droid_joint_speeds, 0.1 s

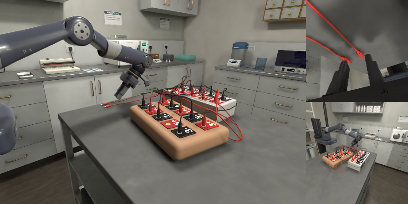R joints -2 80 25 11 112 17, 593 60 902, -62 16 -77, -25 -97 0, 31. Torso joints 549. Base. Camera 190 -686 1170, 61 72 -34, 77 -64 2

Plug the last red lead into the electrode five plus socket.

[-0.02, -0.38, 0.91, 0.03, -0.54, -0.01, 0.72, -0.001, 0.000, 0.000, 0.00]
